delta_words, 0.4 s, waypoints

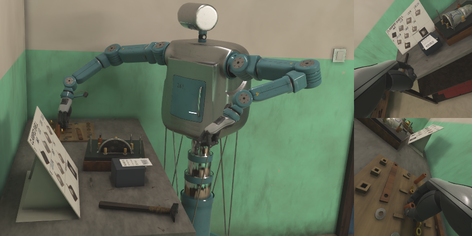R -526 659 2197, 0 100 0, -16 0 -99, 11, tips 15 32 124, 21 58 126, 4 58 125. L 164 547 1600, 0 100 0, 87 0 49, 0, tips 33 -78 95, 29 -110 121, 5 -40 64. Base. Camera 1535, 2 26 97, 100 -6 0

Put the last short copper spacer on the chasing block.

R left 1 up 10 near 1 close 11t501510498i500494498m500497498 Lt500500500i500500500m500500500
